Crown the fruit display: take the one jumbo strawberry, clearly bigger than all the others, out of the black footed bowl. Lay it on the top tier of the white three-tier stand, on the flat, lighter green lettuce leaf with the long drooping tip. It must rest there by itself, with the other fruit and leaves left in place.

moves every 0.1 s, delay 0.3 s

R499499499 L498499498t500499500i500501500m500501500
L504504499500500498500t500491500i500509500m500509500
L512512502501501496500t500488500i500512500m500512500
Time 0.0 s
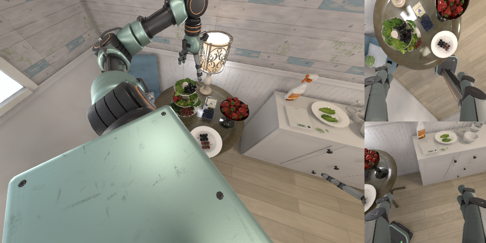C558 R656628260532574560589500454126t500425646i512574647m488574647e578618183 L507589379500600500555500417126t500575645i512426647m488426647e437559356

R500499498 L523523505502501493500t500489500i500511500m500511500
L532531507502501490500t500492500i500511500m500511500
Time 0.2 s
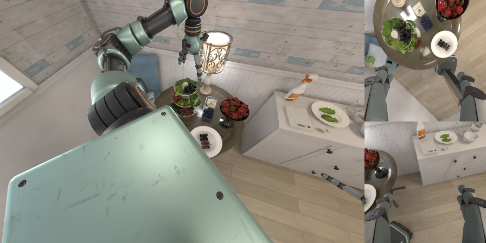C558 R656628260531574560589500454126t500425646i512574647m488574647e578618184 L507589379500600500555500417126t500574646i512427647m488427647e437559356

L537535508503501490500t500493500i500511500m500511500
L539537508503501490500t500494500i500511500m500511500
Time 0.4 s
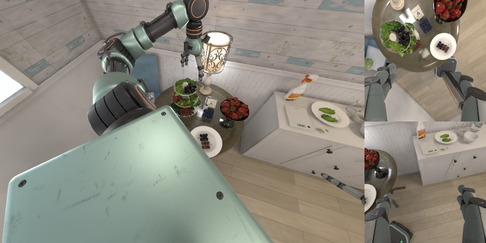C558 R656628260532574560589500454126t500425646i512574647m488574647e578618184 L511592380503600500554499416112t500565646i512436647m488436647e439563357

L542537507503501491500t500494500i500511500m500511500
L542537507503501492500t500494500i500511500m500511500
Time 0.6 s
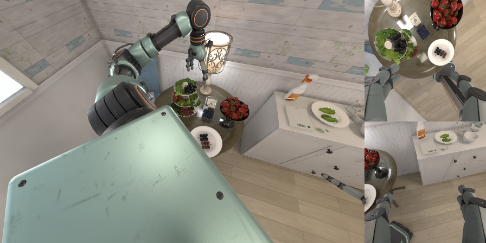C558 R656628260531574560589500454126t500425646i512574647m488574647e578618183 L518599382511599502554496416101t500561646i512442647m488442647e443571356

L542536507503500494500t500493500i500504500m500504500
L542536507504500494500t500492500i500504500m500504500
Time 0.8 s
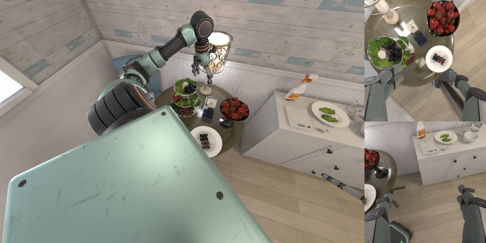C558 R656628260532574560589500454126t500425646i512574647m488574647e578618183 L527607384517598503553494415091t500557646i512449647m488449647e449582354

L542536507504500495500t500491500i500503500m500503500
L541536507505500496500t500499500i500504500m500504500
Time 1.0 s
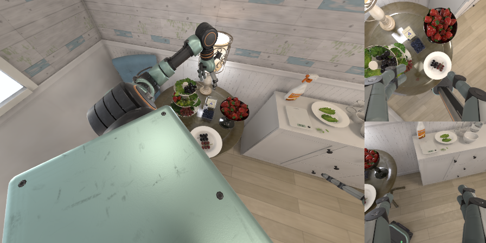C558 R656628260532574560589500454126t500425646i512574647m488574647e578618183 L535615386522597505552492415081t500553646i512455647m488455647e458592351

L541537507505499497500t500487499i500514499m500514499
L542538507505499497500t500498500i500501500m500501500
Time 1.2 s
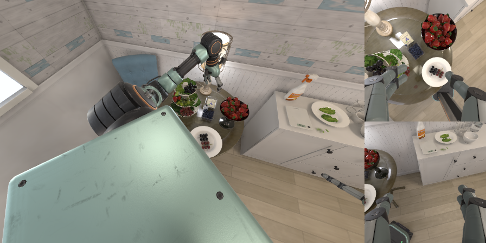C558 R656628260532574560589500454126t500425646i512574647m488574647e578618183 L544622388526596507552492415075t500548646i512456647m488456647e467599347

L538536506505500498500t500497500i500501500m500501500
L533534506506500499500t500503500i500494500m500494500
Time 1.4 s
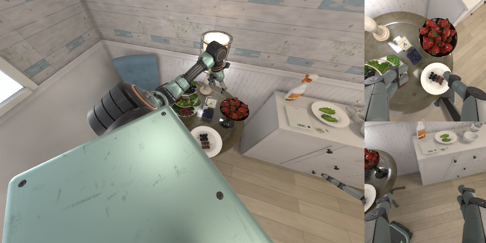C558 R655628260532574560589500454126t500425646i512574647m488574647e578618183 L553630390528596510551494414070t500546646i512459647m488459647e475604342

L524528506505499499500
L517523504504499499500
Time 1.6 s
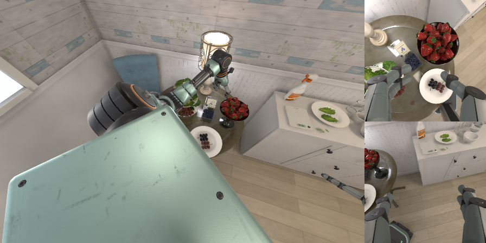C558 R655628260532574560589500454126t500425646i512574647m488574647e578618183 L562638392529595512552495415060t500541646i512463647m488463647e484607338

L509513503503500499500
hold
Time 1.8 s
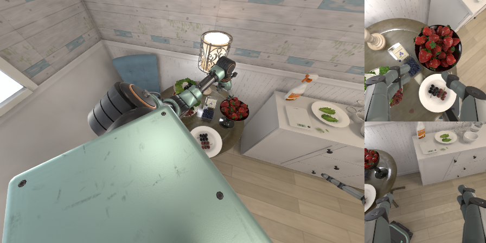C558 R655628260531574560589500454126t500425646i512574647m488574647e577618183 L568645393529594516552498414064t500542646i512461647m488461647e490609334

hold
hold
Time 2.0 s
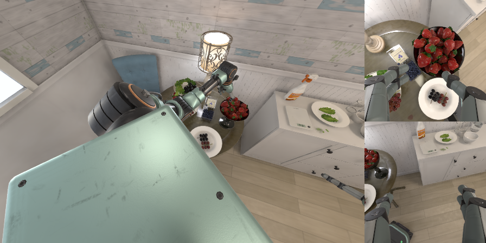C558 R655628260531574560589500454126t500425646i512574647m488574647e577618183 L571650394529594518552500415066t500543646i512459647m488459647e494609333

hold
hold
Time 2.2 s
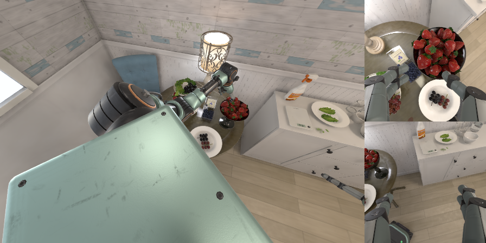C558 R655628260531574560589500454126t500425646i512574647m488574647e577618183 L572650394530594519552500414067t500543646i512459647m488459647e495609332

L498498499
hold
L498498499
hold
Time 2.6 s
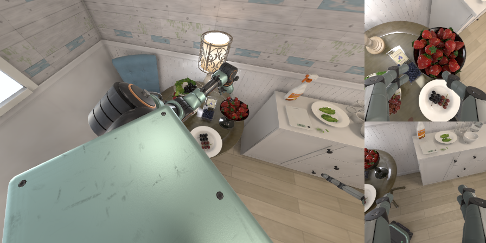C558 R655628260531574560589500454126t500425646i512574647m488574647e578618183 L572650394530594519552500414067t500543646i512459647m488459647e495609332

hold
L502509501
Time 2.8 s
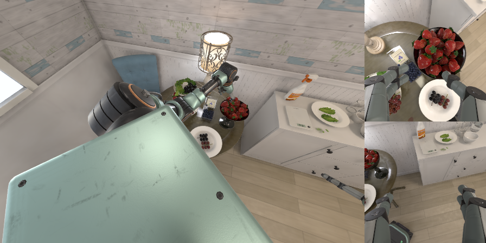C558 R655628260531574560589500454126t500425646i512574647m488574647e577618183 L572650394530594519552500414067t500543646i512459647m488459647e494609332

L505519503500499501500
L508529504
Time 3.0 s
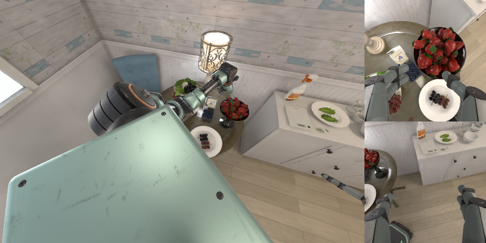C558 R655628260531574560589500454126t500425646i512574647m488574647e578618183 L572650394530594519552500415067t500543646i512459647m488459647e494609332

L509531506500498500500
L510532505
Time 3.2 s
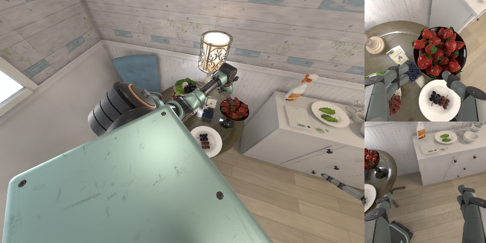C558 R655628260531574560589500454126t500425646i512574647m488574647e578618183 L572652395530594519552500415067t500543646i512459647m488459647e495609332

L508529505
L506524504
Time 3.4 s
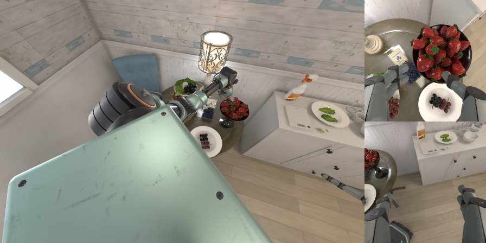C558 R655628260531574560589500454126t500425646i512574647m488574647e578618183 L574659396529594519553501415067t500543646i512459647m488459647e497608331

L505520503
L504514502
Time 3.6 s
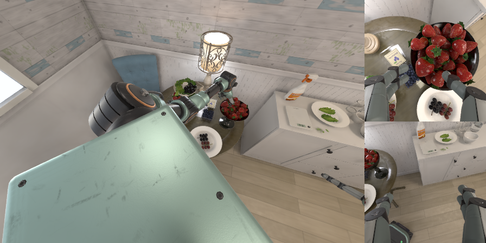C558 R655628260531574560589500454126t500425646i512574647m488574647e577618183 L576665397529594519554500416067t500543646i512459647m488459647e501607331

L503510501
L501505500
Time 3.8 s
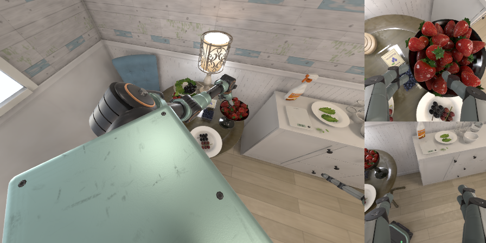C558 R655628260531574560589500454126t500425646i512574647m488574647e577618183 L578671398529594519554500416067t500543646i512459647m488459647e503605331

hold
hold
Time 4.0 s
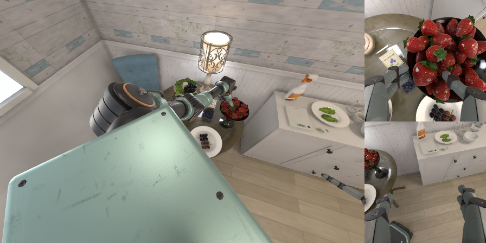C558 R655628260531574560589500454126t500425646i512574647m488574647e577618183 L579674399529594519554500416067t500543646i512459647m488459647e506603332

hold
hold
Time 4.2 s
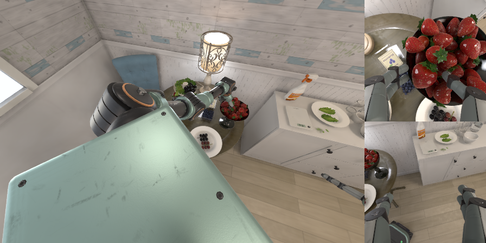C558 R655628260531574560589500454126t500425646i512574647m488574647e577618183 L579675399529594519554500416067t500543646i512459647m488459647e507602332

hold
hold
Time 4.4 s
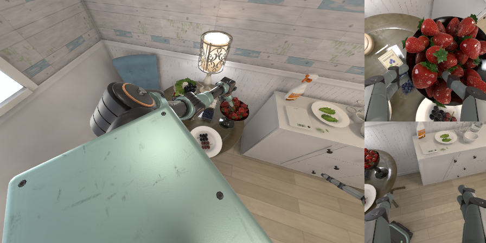C558 R655628260531574560589500454126t500425646i512574647m488574647e577618183 L579675399529594519554500416067t500543646i512459647m488459647e507602332

L498498498
hold
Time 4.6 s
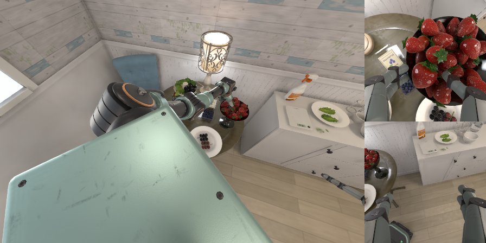C558 R655628260531574560589500454126t500425646i512574647m488574647e577618183 L579675399529594519554500416067t500543646i512459647m488459647e507602332

hold
hold
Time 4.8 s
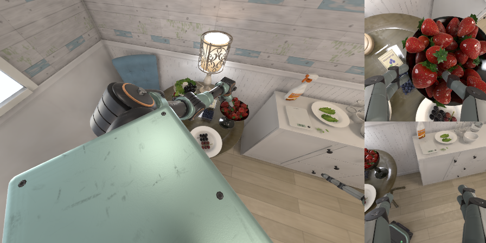C558 R655628260531574560589500454126t500425646i512574647m488574647e577618183 L579675399529594519554500416067t500543646i512459647m488459647e507602332

Lt500495500i500505500m500505500
hold
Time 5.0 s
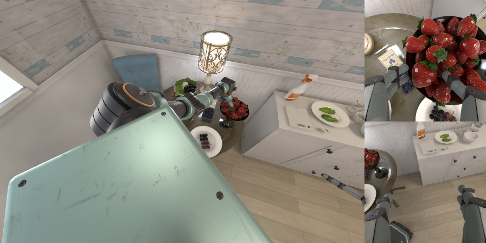C558 R655628260531574560589500454126t500425646i512574647m488574647e577618183 L579675399529594519554500416067t500543646i512459647m488459647e507603332

L499499499t500495500i500505500m500505500
Lt500495500i500505500m500505500
Lt500495500i500505500m500505500
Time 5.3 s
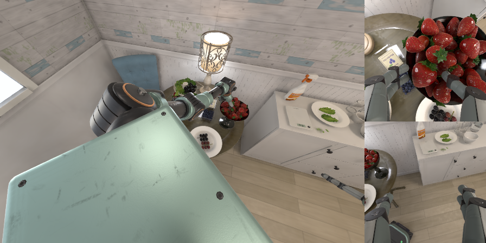C558 R655628260531574560589500454126t500425646i512574647m488574647e577618183 L579675399529594519554500416063t500541646i512461647m488461647e507603332

Lt500495500i500505500m500505500
Lt500495500i500505500m500505500
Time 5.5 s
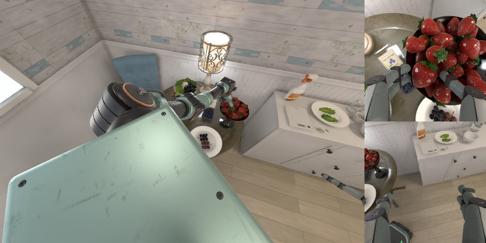C558 R655628260531574560589500454126t500425646i512574647m488574647e577618183 L579675399529594519554500416057t500538646i512464647m488464647e507602332

Lt500494500i500505500m500505500
Lt500494500i500505500m500500499
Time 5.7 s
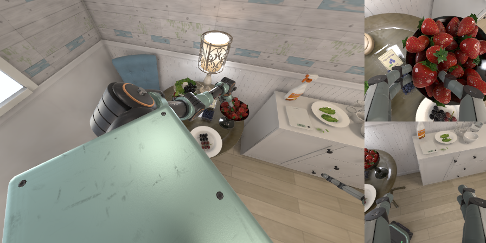C558 R655628260531574560589500454126t500425646i512574647m488574647e577618183 L579675399529594519554500416051t500535646i512466647m488466647e507602332

Lt500497499i500502499m500502499
Lt500496498i500503499m500504499
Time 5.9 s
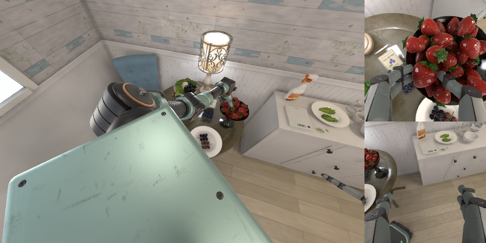C558 R655628260531574560589500454126t500425646i512574647m488574647e577618183 L579675399529594519554500416047t500532646i512469647m488468647e507602332

hold
Lt500495499i500505499m500505500
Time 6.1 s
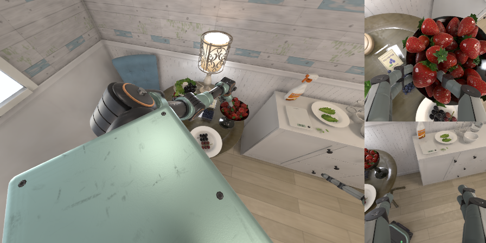C558 R655628260531574560589500454126t500425646i512574647m488574647e577618183 L579675399529594519554500416045t500531646i512469647m488468646e507602332

hold
hold
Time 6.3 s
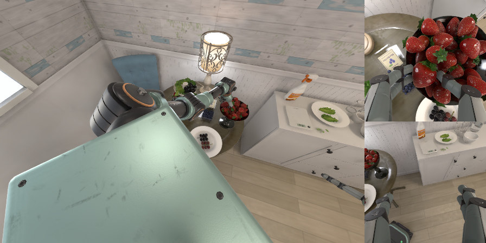C558 R655628260531574560589500454126t500425646i512574647m488574647e577618183 L579675399529594519554500416045t500531645i512469647m488469646e507602332

hold
L499498499
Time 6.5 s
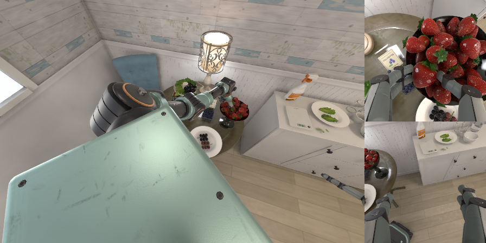C558 R655628260531574560589500454126t500425646i512574647m488574647e577618183 L579675399529594519554500416044t500531645i512470646m488469646e507602332

L499497498
L498495497
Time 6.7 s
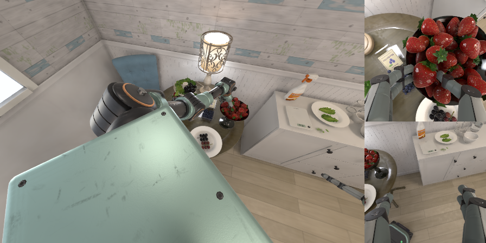C558 R655628260531574560589500454126t500425646i512574647m488574647e577618183 L579675399529594519554500416043t500530645i512470646m488470647e507602332

L498494496
L498494496
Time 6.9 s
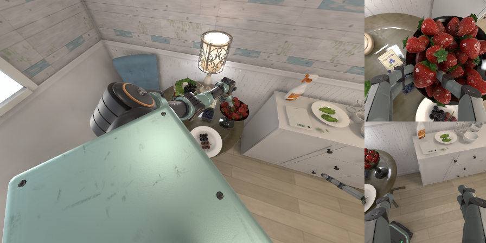C558 R655628260531574560589500454126t500425646i512574647m488574647e577618183 L579675399529594519554500416043t500530645i512470646m488470647e507602332

L498494495
L498494495
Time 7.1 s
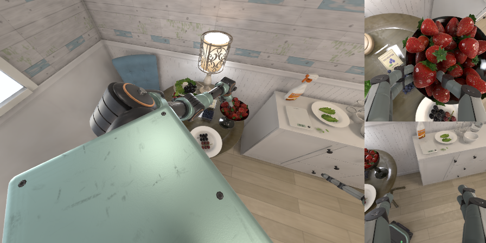C558 R655628260531574560589500454126t500425646i512574647m488574647e577618183 L579674399529594519554500416043t500530645i512470646m488470647e506603332

L499494495
L499494496
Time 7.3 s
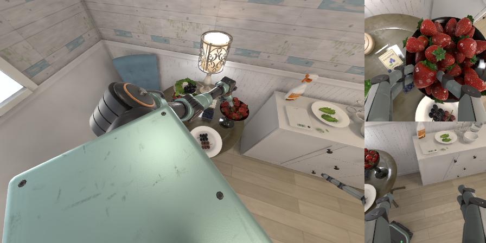C558 R655628260531574560589500454126t500425646i512574647m488574647e577618183 L579673398529594519554500416043t500530645i512471646m488470647e506604331

L499494497
L498495498
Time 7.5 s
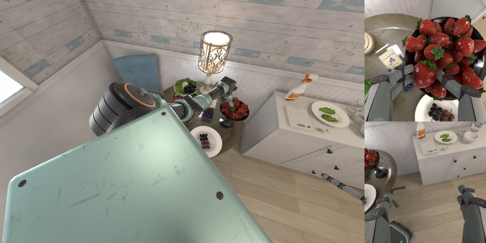C558 R655628260531574560589500454126t500425646i512574647m488574647e577618183 L578672397529594519554500416043t500530645i512471646m488470647e505605331

L497495499
L496495499
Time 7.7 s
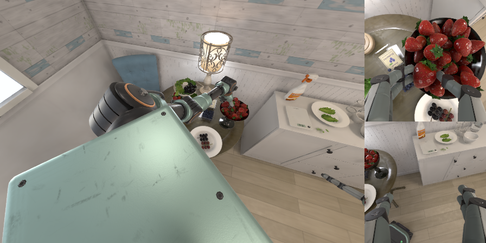C558 R655628260531574560589500454126t500425646i512574647m488574647e577618183 L579671396529594519554500416043t500530645i512471646m488470647e504606330

L495493499
L494492500
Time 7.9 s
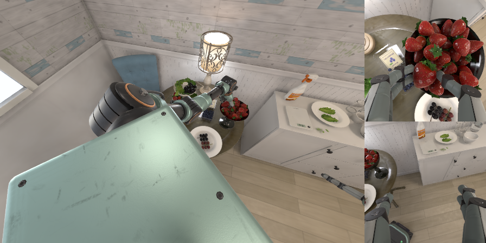C558 R655628260531574560589500454126t500425646i512574647m488574647e577618183 L578670396529594519554500416043t500530645i512471646m488470647e504606330

L491488500
L488482500
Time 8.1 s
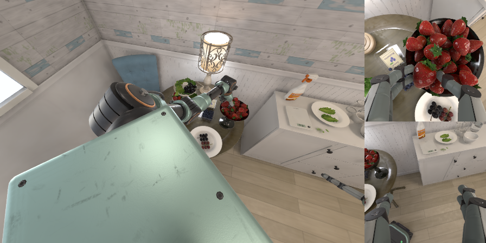C558 R655628260531574560589500454126t500425646i512574647m488574647e577618183 L578670396529594519554500416043t500530645i512471646m488470647e503606330

L482474501500500501500
L475467503500501502500
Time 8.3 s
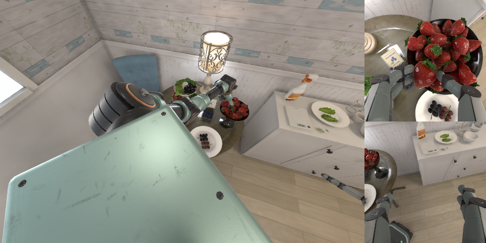C558 R655628260531574560589500454126t500425646i512574647m488574647e577618183 L577668396529594519554500416043t500530645i512471646m488470647e502607330

L467463506501503504500
L461463508501504506500
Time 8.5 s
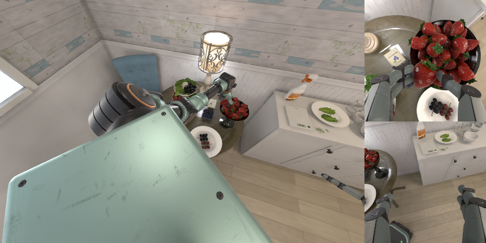C558 R655628260531574560589500454126t500425646i512574647m488574647e577618183 L575665397529594519554500416043t500530645i512471646m488470647e499608330

L457465511502505508500
L455470513502506509500
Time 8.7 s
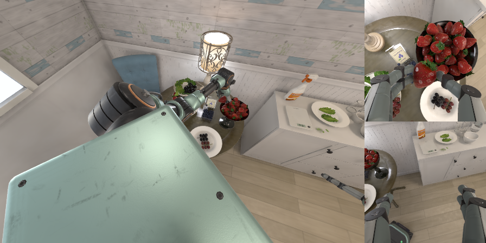C558 R655628260531574560589500454126t500425646i512574647m488574647e577618183 L569657397528594519553502415043t500530645i512471646m488470647e495609332

L452474513502506509500
L450477514502506510500
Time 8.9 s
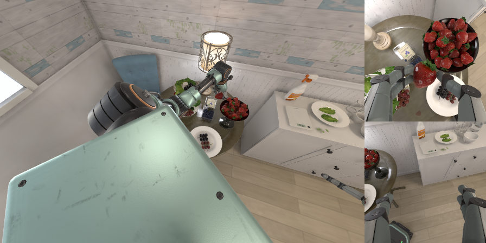C558 R655628260531574560589500454126t500425646i512574647m488574647e578618183 L560650399524595519550505414043t500530645i512471646m488470647e489609335

L448480514502507510500
L448483515502507511500
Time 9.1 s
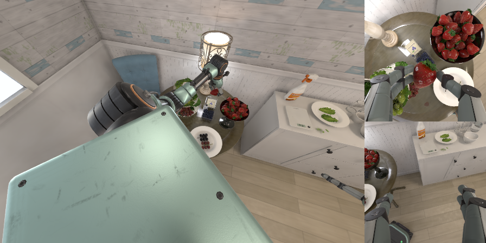C558 R655628260531574560589500454126t500425646i512574647m488574647e578618183 L551644402519596520546510412043t500530645i512471646m488470647e484607338

L447486515503507510500
L447490514503506510500
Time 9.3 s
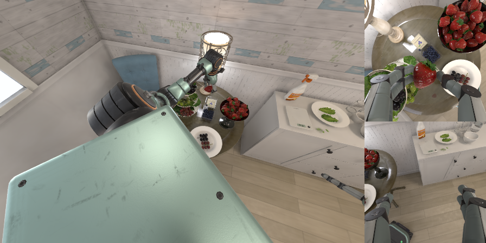C558 R655628260531574560589500454126t500425646i512574647m488574647e578618183 L541640405513597521541514410043t500530645i512471646m488470647e477605341

L447493514502506509500
L448495514502505508500
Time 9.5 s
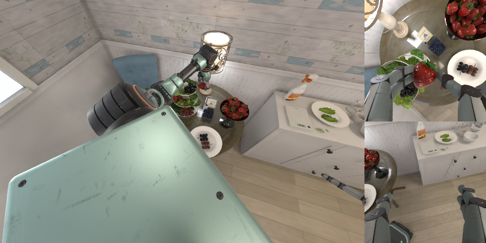C558 R655628260531574560589500454126t500425646i512574647m488574647e578618183 L530637408506597522535518408043t500530645i512471646m488470647e470602344

L450496513502504507500
L454499511501503505500
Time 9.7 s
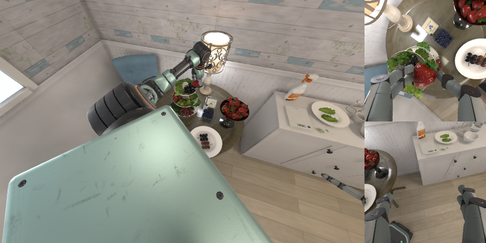C558 R655628260531574560589500454126t500425646i512574647m488574647e578618183 L522636410502597523531522407043t500530645i512471646m488470647e461598347

L463501509500502503500
L472501506
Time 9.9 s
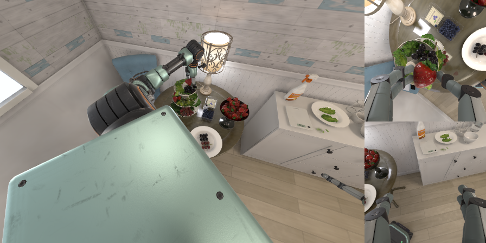C558 R656628260531574560589500454126t500425646i512574647m488574647e578618183 L509635414496597525525525407043t500530645i512471646m488470647e453593349

L482501503
hold
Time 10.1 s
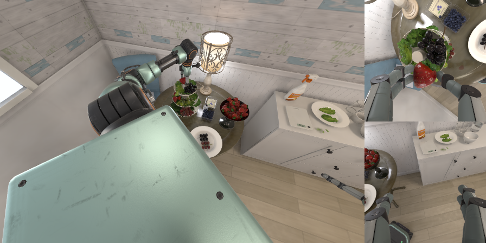C558 R656628260531574560589500454126t500425646i512574647m488574647e578618183 L502635416494597526523526406043t500530645i512471646m488470647e444587350

hold
hold
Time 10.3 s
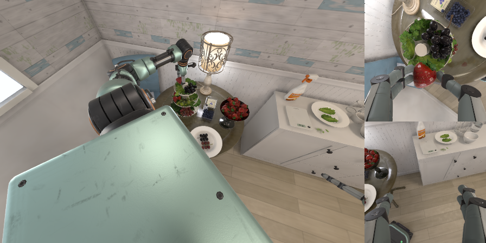C558 R656628260531574560589500454126t500425646i512574647m488574647e578618183 L495635418493596525522526406043t500530645i512471646m488470647e439581351

hold
L498508500
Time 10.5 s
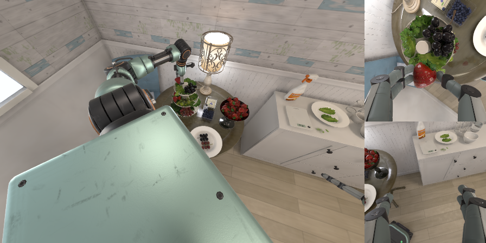C558 R656628260531574560589500454126t500425646i512574647m488574647e578618183 L494636418493597525522526406043t500530645i512471646m488470647e438579351

L498518502500500499500
L498524503500500498500
